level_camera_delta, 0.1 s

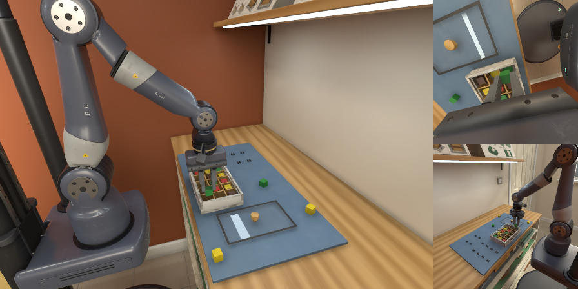R -47 416 603, 1 100 0, -97 0 -25, 21. Base. Camera 509, -2 42 91, 100 5 0

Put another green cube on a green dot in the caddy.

R493504508500499500499 B500500500
